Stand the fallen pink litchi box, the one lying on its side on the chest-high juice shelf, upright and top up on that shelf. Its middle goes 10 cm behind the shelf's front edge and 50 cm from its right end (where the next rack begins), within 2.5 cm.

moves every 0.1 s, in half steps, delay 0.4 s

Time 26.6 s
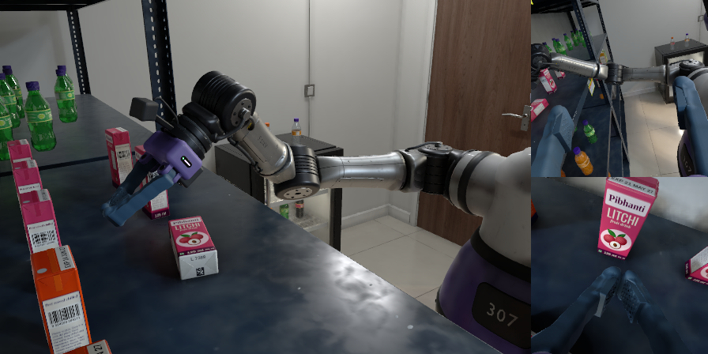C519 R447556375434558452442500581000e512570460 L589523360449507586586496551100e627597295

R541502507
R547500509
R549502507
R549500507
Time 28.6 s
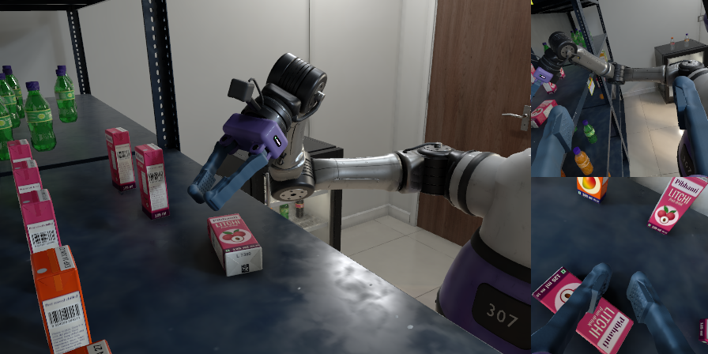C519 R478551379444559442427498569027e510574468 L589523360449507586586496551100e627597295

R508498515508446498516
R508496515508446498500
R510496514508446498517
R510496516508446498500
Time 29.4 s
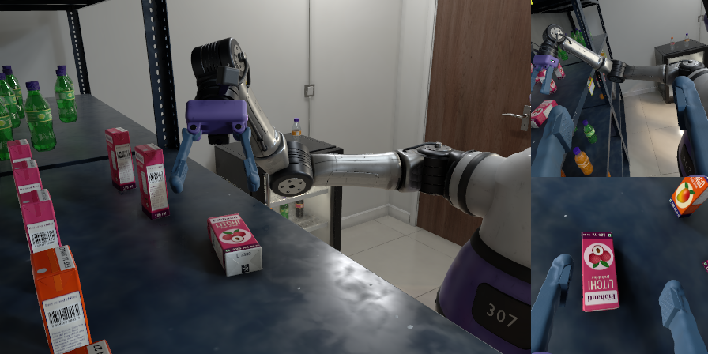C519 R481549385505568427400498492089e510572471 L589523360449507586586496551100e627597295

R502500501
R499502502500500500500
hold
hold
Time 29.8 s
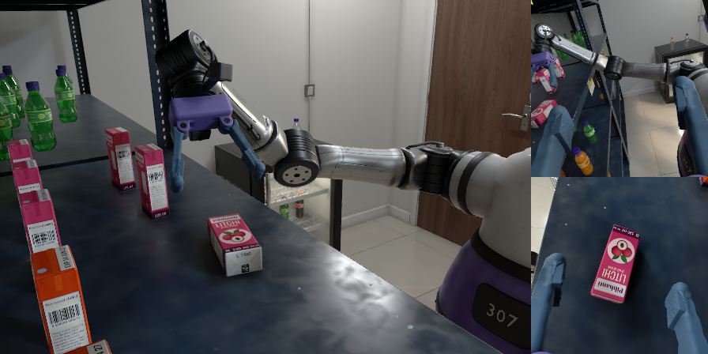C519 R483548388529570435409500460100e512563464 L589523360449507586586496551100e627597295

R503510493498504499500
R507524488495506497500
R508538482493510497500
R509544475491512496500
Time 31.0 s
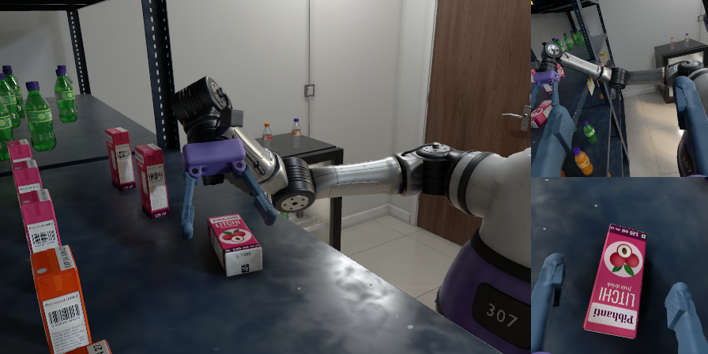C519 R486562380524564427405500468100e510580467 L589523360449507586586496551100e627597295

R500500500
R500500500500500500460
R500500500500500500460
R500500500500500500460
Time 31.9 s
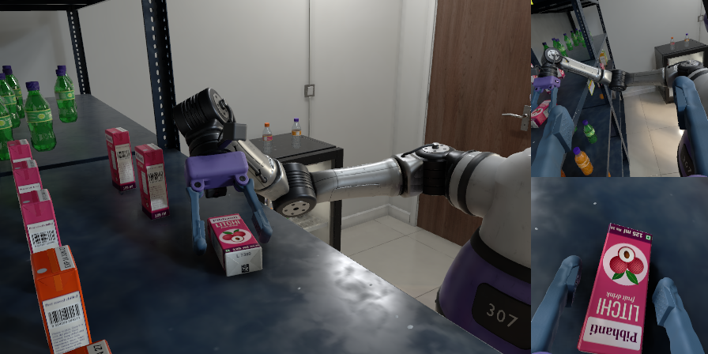C519 R487566377525564427405500468073e511582467 L589523360449507586586496551100e627597295

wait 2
R500490500
R499478502499500504500
R498468509497496515500
R497466515496492526500
R496472519493486539500
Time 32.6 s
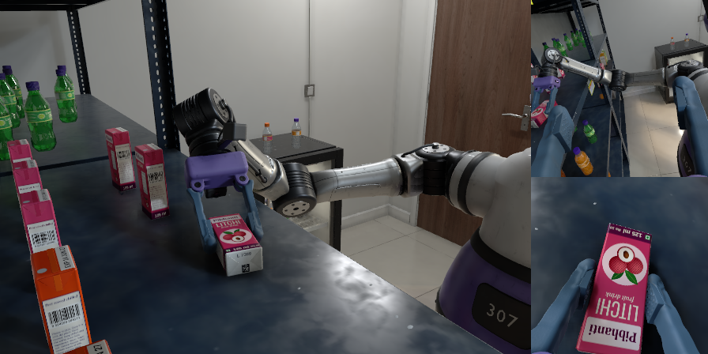C519 R487566377525564427405500468045e511582467 L589523360449507586586496551100e627597295

R493478524491482549500
R492484527494482553500
R493486524498480554500
R493486522502480553500
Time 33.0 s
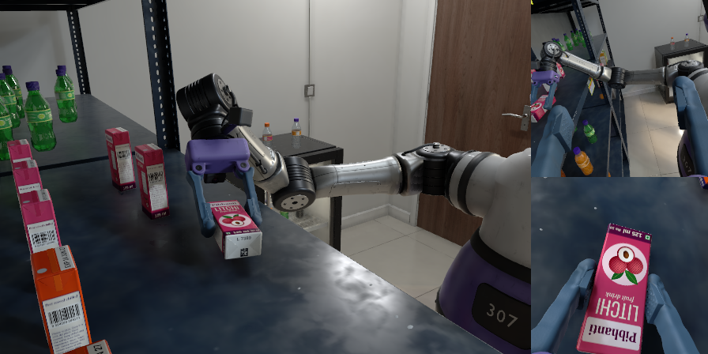C519 R487561379520565427407490465045e510579467 L589523360449507586586496551100e627597295

R493488522504480552500
R494490520506478552500
R496490519510478551500
R496492517514478550500
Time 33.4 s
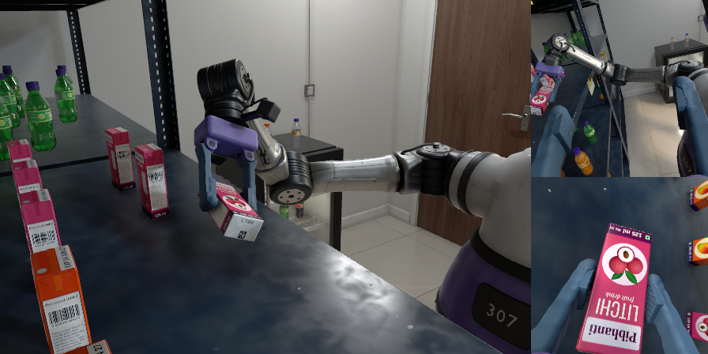C519 R485557384504567426425453454045e509577474 L589523360449507586586496551100e627597295

R496494517516478550500
R495494515517478547500
R495496515521478546500
R497496513523478544500
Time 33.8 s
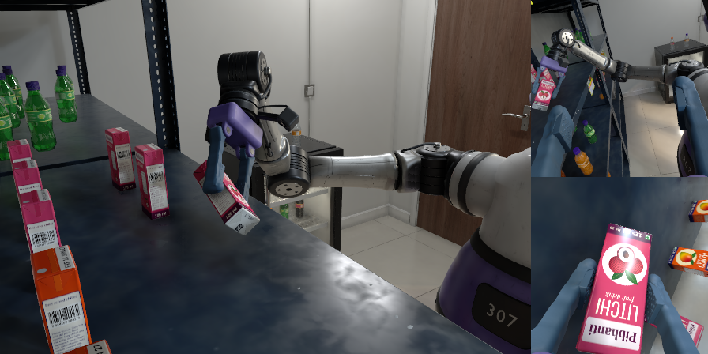C519 R484554389487570430457432440045e509575478 L589523360449507586586496551100e627597295

R498496511525476543500
R496498509528476541500
R496500509530476538500e501486498
R498500509534474537500
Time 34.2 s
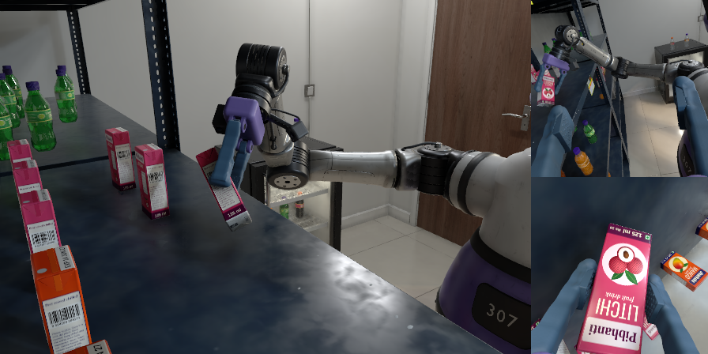C519 R483553392472572437495433426045e509572482 L589523360449507586586496551100e627597295

R499502506535476535500
R499502504534476531500
R499502504534476529500
R499500502530480522500
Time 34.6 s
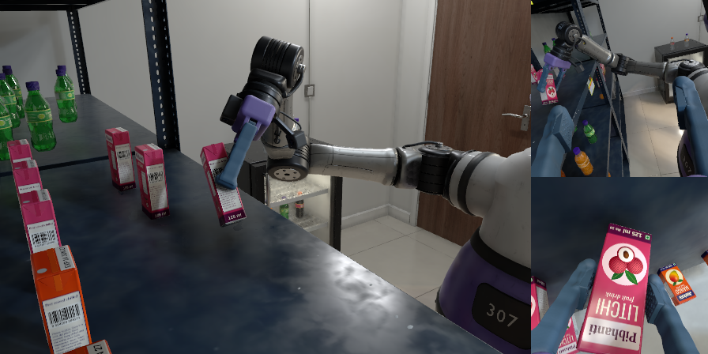C519 R482553395460574446528454416045e510568482 L589523360449507586586496551100e627597295

R500500502522484515500
R500500500510492508500
R500500500
R500500500500500500500
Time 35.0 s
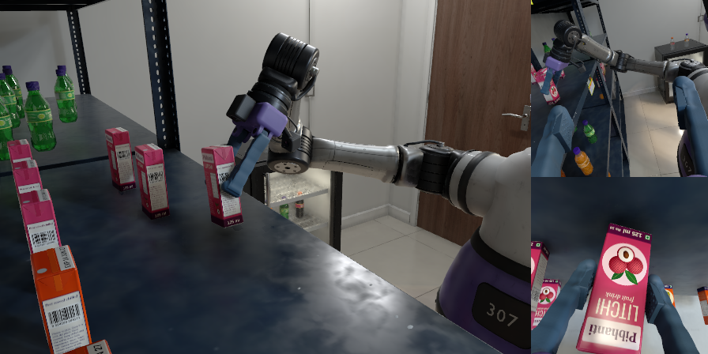C519 R482554396452576457550483415045e510563481 L589524360449507586586496551100e627597295

hold
hold
R502504501
R502510501
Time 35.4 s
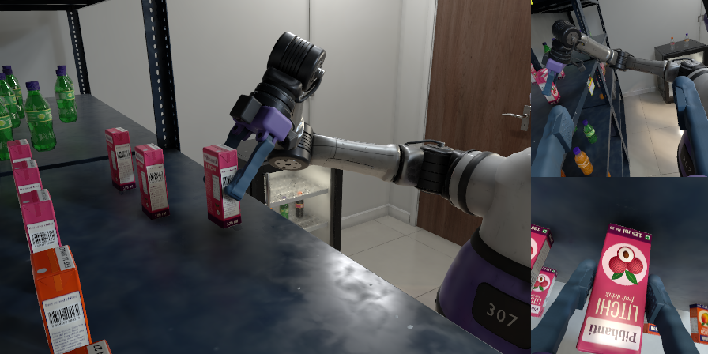C519 R482554396448577462559500419045e511561480 L589523360449507586586496551100e627597295

R500514500499500502500
R500512500
R500510502
R502508500
hold
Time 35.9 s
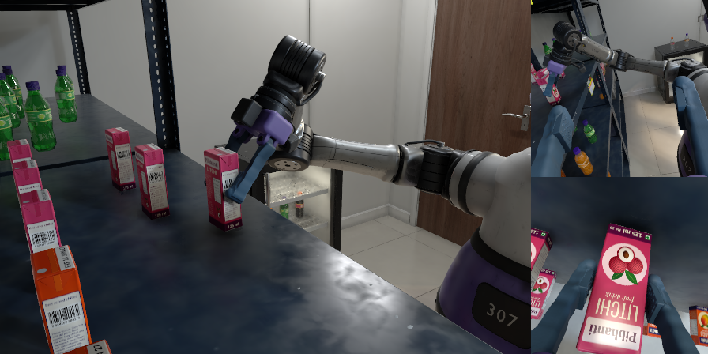C519 R482556396448577462559500419045e511562480 L589523360449507586586496551100e627597295

R500504500
R500504500
hold
R500504500500500498540
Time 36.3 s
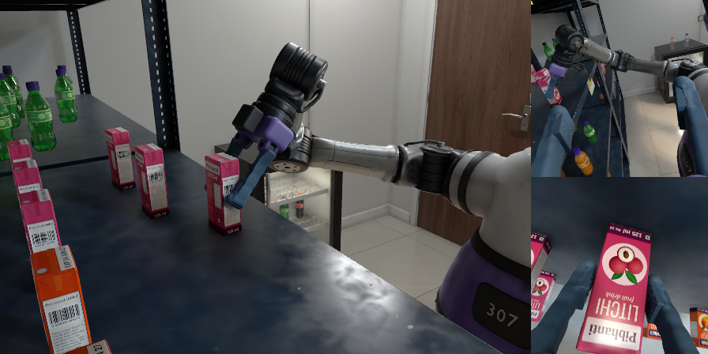C519 R482557396447576462559500419045e510563482 L589523360449507586586496551100e627597295

R500502500500500500540
R502498500500500500540
R507490504500500500524
R512482509
R520470516
R527462520e508464517
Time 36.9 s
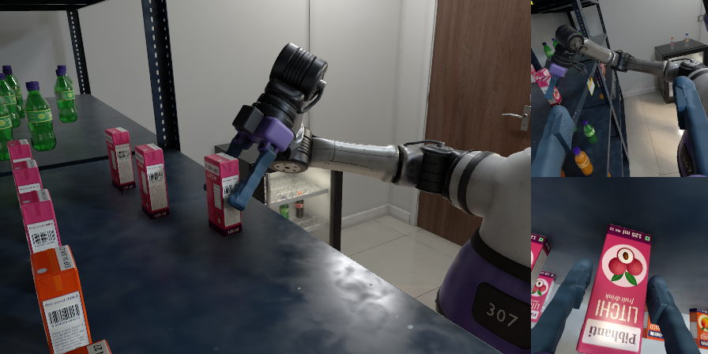C519 R482558396447576462559500419065e510563482 L589524360449507586586496551100e627597295

R535464525e514450532
R540470530500500500505e514458534
R548478536e514466540
R555488542500500498504e515470544
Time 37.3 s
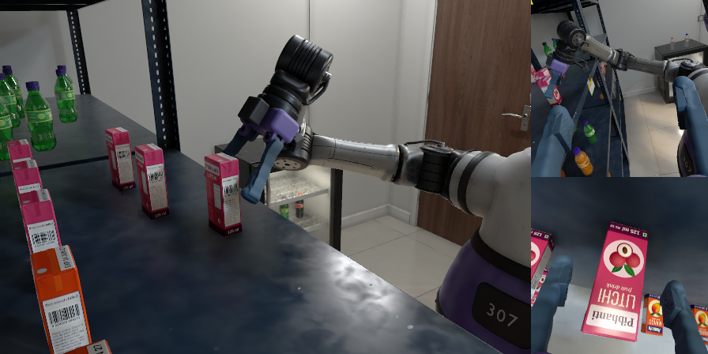C519 R485553398447576462559500419089e511561482 L589523360449507586586496551100e627597295

R560494545e516474550
R560496543e517478545
R548496536502500500500e517478537
R533500525e515480529
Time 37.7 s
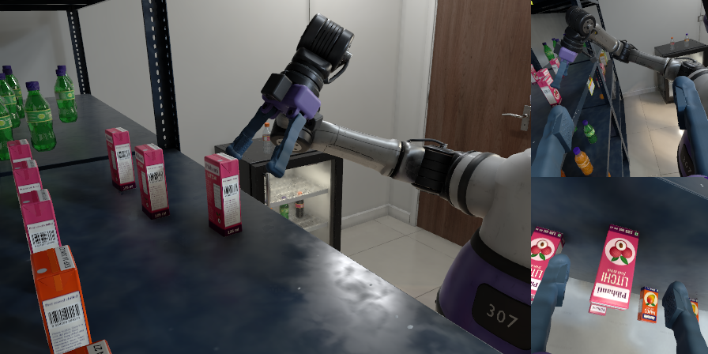C519 R494547404446575462559501419094e514552490 L589523360449507586586496551100e627597295

R517500512e508490517
Re503496505
hold
hold
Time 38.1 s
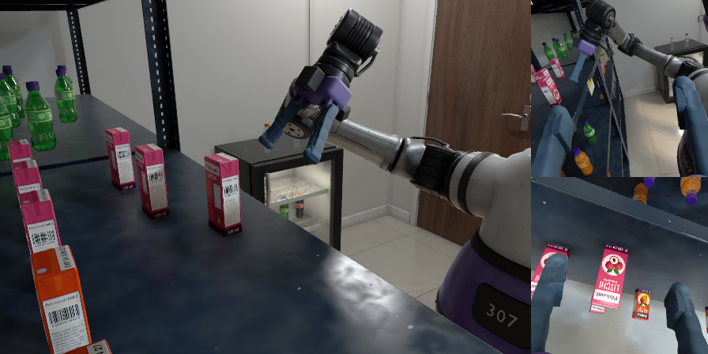C519 R507546414446575462558501419098e518547500 L589523360449507586586496551100e627597295

hold
hold
hold
hold
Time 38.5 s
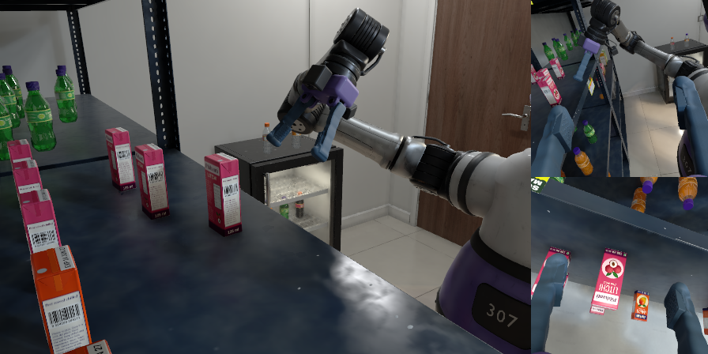C519 R509546415447576462558501419098e519545502 L589523360449507586586496551100e627597295

hold
hold
hold
hold
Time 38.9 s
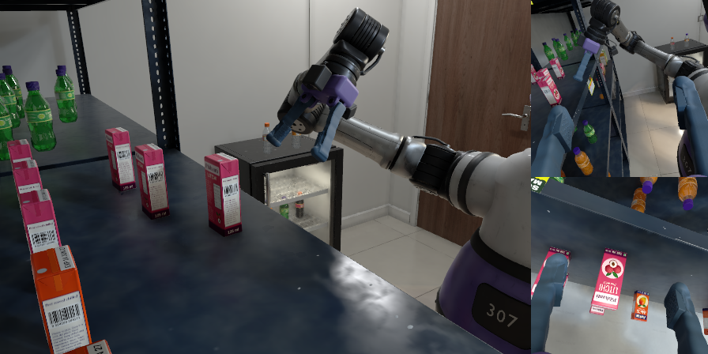C519 R509546415447576462558501419098e519545502 L589523360449507586586496551100e627597295

hold
hold
hold
hold
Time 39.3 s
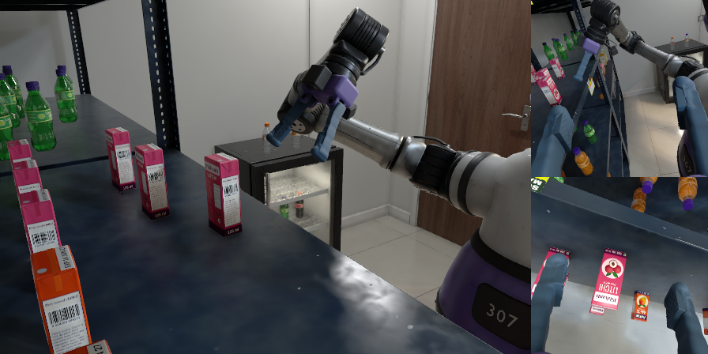C519 R509546415447576462558501419098e519545502 L589523360449507586586496551100e627597295

done
